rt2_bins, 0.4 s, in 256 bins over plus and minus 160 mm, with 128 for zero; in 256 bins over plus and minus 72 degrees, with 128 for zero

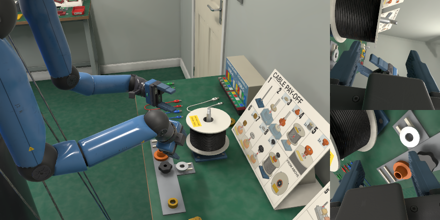R 469 4 919, 36 48 -80, -45 -66 -60, 70. L 482 226 960, 63 -77 0, 0 0 100, 72. Base. Camera 325 -858 1630, 10 83 -54, 99 -14 -4

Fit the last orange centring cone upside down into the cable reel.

0 112 147 116 109 142 128 66 128 128 128 128 128 128 60 128 128 128
